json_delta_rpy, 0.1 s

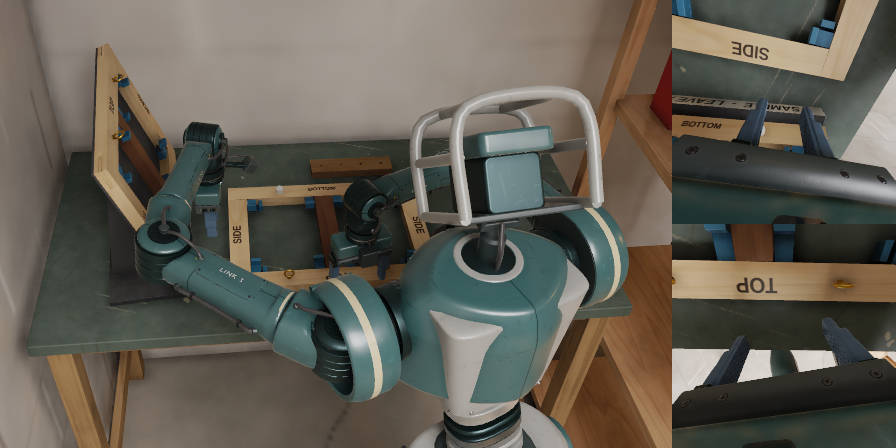R 336 27 66, 0 0 -100, -11 -99 0, 90. L 560 248 117, 0 0 -100, -92 38 0, 40. Base. Camera -540 575 1149, 65 -36 -67, -46 -89 4

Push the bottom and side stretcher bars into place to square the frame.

{"base": {"forward": 3.7, "left": -6.3, "turn_left": -1.1}}
